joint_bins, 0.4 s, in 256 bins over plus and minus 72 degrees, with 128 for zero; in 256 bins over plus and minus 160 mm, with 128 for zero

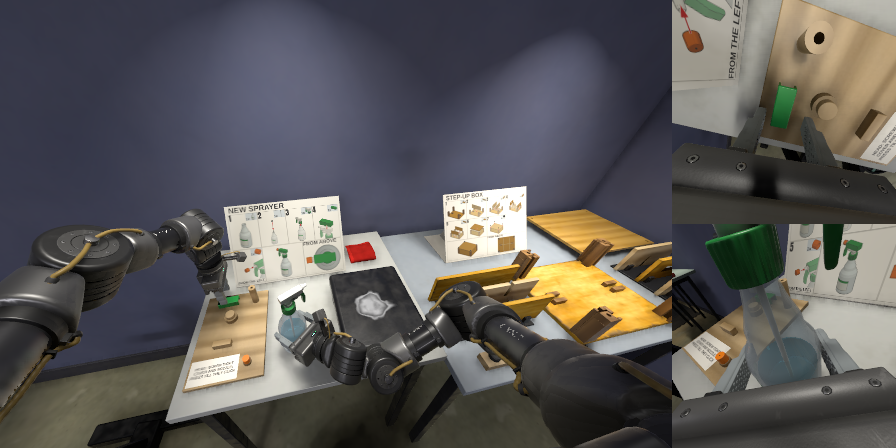R joints 54 22 -116 108 46 -43 -133, 504 26 899, 73 60 -32, 63 -77 0, 75. L joints 90 9 -127 47 -61 24 -135, 668 231 889, 0 0 -100, -100 -2 0, 46. Torso joints 792. Base. Camera 135 -20 1505, 79 -18 -58, -23 -97 0

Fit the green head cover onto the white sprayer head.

128 128 128 128 128 128 128 160 122 124 124 118 132 131 126 92 128 128 128 128
